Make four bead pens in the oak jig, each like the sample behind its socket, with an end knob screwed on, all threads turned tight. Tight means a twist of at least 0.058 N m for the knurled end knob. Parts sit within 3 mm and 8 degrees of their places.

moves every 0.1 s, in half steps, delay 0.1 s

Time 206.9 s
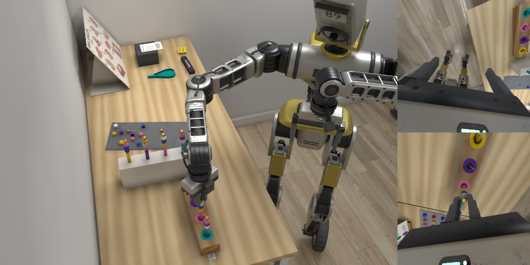C544 R499744423500600500555501584019e499689496 L582698440500600500404500528110e653654441

R500502500500388500500
R500500498500388500500e501494496
R500500500500386500500
R500498500500386500500
R500500500500388500500
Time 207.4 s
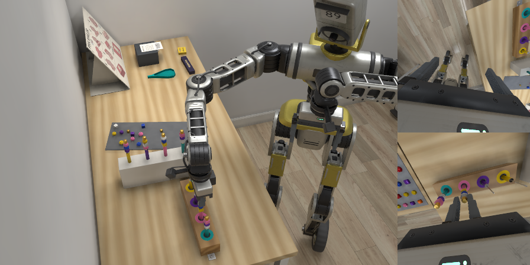C544 R499745423500600500464500593019e499689496 L582698440500600500404500527110e653654441

R500500500500388500500
R500500500500412500500e500494502
R500500500500456500500
hold
hold
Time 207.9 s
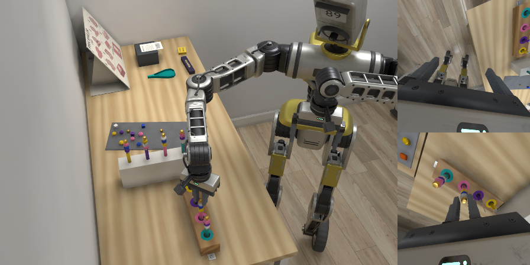C544 R499745423500600500411500546019e499689496 L582698440500600500404500528110e653654441

hold
R500500500500500500489
hold
hold
hold
R500500500500526500500
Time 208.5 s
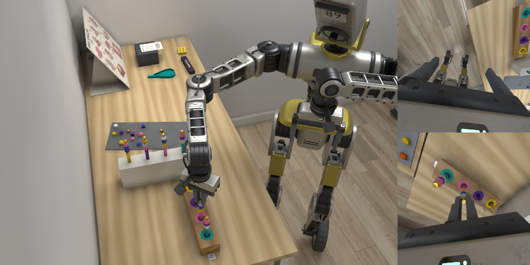C544 R499745423500600500411500546012e499689496 L582698440500600500404500528110e653654441

R500500500500570500500
R500500500500602500500
R500500500500612500500
R500500500500612500500e499498504
R500500500500612500500
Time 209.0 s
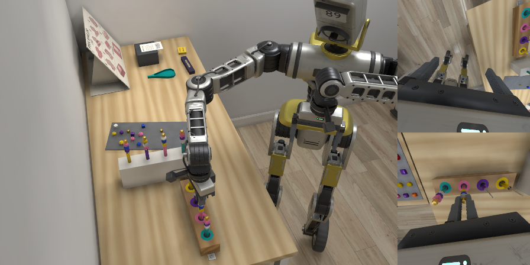C544 R499745423500600500468500595012e499690496 L582698440500600500404500528110e653654441

R500500500500614500500
R500500500500614500500
R500500498500612500500e500494498
R500500498500612500500
R500500500500614500500
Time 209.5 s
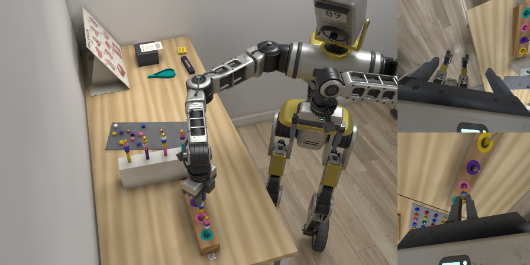C544 R499745423500600500566500575012e499689496 L582698440500600500404500527110e653654441

R500500500500614500500
R500500500500614500500
R500500500500614500500
R500500500500612500500e500498502
R500500500500612500500
